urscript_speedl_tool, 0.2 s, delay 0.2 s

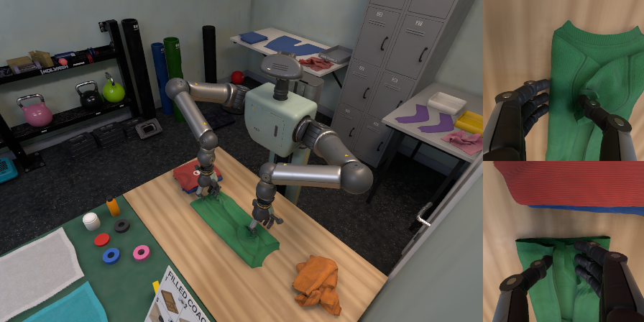R -130 987 869, -2 100 -3, 73 4 68, 34, tips 0 -27 145, 23 25 147, 0 25 147, -23 25 147. L 111 980 690, -2 100 -1, -72 -2 -69, 45, tips 0 32 145, 23 -30 147, 0 -30 146, -23 -31 147. Base. Camera 1824, 2 66 75, 100 -3 0

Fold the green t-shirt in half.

speedl(in_tool([0.007, 0.043, -0.059, -0.01, 0.01, 0.00]), a=5) # right
rq_move(185) # right
set_thumb([0.000, 0.000, 0.000]) # right
set_index([0.000, 0.000, 0.000]) # right
set_middle([0.000, 0.000, 0.000]) # right
set_ring([0.000, 0.000, 0.000]) # right
speedl(in_tool([-0.006, -0.058, -0.042, 0.19, -0.01, -0.01]), a=5) # left
rq_move(163) # left
set_thumb([0.000, 0.000, 0.000]) # left
set_index([0.000, 0.000, 0.000]) # left
set_middle([0.000, 0.000, 0.000]) # left
set_ring([0.000, 0.000, 0.000]) # left
set_base([0.000, 0.000, 0.00])
